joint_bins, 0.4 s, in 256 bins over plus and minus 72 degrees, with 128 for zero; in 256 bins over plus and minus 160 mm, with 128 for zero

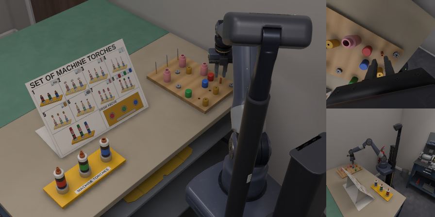R joints 30 46 69 0 64 1, 524 -270 73, 0 0 -100, -52 -85 0, 21. Torso joints 520. Base. Camera -514 693 1147, 62 -40 -67, -54 -84 0

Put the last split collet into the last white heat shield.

129 130 125 128 128 127 49 128 128 128 128
